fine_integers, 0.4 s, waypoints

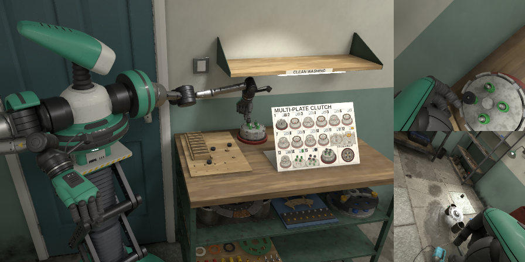R 485 -202 278, 13 2 -99, 97 21 13, 5, tips 15 32 125, 16 61 126, 7 43 74, -10 40 66, -21 39 59. L 120 821 124, 16 -13 -98, 81 -56 21, 27, tips 15 -18 125, 15 -75 125, 7 -44 74, -10 -40 66, -21 -39 60. Base. Camera 1076 -389 801, -67 59 -44, 66 75 0
48521,-20207,27800,19113,23717,1509,467,1488,3245,12457,1569,6117,12574,652,4307,7360,-1007,4007,6612,-2130,3910,5934,11964,82074,12420,26136,13694,1286,2657,1509,-1798,12473,1478,-7509,12519,655,-4401,7443,-1001,-4011,6604,-2117,-3874,6006,0,0,0

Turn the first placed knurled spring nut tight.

48537,-20234,27784,19116,23718,1510,507,1478,3255,12457,1627,6127,12578,649,4309,7372,-1013,4007,6589,-2102,3906,5937,11795,82982,11099,26132,13690,1288,2611,1591,-1822,12470,1525,-7472,12499,652,-4402,7453,-1005,-4019,6615,-2088,-3867,5999,6,2,-4
